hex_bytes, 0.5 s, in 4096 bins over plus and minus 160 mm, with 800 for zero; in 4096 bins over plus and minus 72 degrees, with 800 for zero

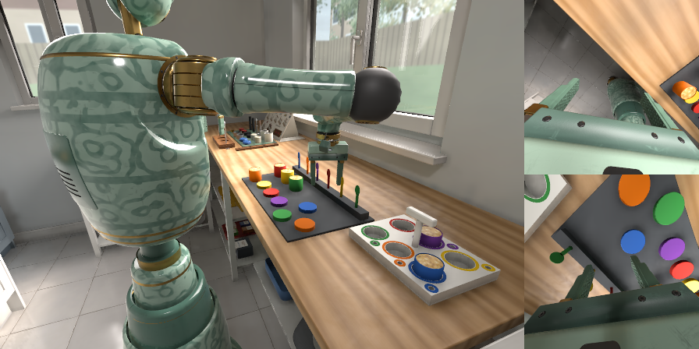R 184 316 744, 0 100 0, -100 0 10, 66. L -236 232 1193, 0 100 0, 75 0 -66, 110. Base. Camera 419, -2 36 93, 100 4 0

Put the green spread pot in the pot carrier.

302AC08E37FE7FE73D66C800800800800800800000800800800
